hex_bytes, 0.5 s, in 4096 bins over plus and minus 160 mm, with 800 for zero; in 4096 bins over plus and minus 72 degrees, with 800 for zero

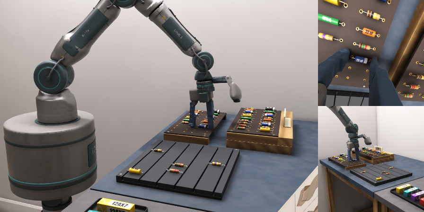R 191 369 1241, 12 99 -4, 92 -12 -37, 56. Camera 394, 0 23 97, 100 1 0

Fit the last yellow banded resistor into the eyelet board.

6817C964F800800800535
